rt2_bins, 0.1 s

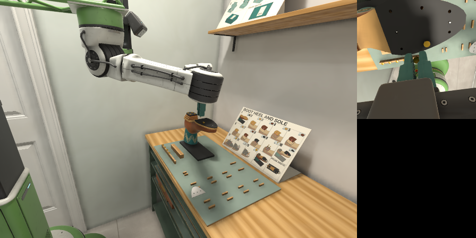R 775 19 1088, -1 0 -100, 0 -100 0, 10. Base. Camera 286 -680 1365, 42 84 -35, 90 -44 2

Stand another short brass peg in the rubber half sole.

0 143 123 126 128 128 128 240 128 128 128
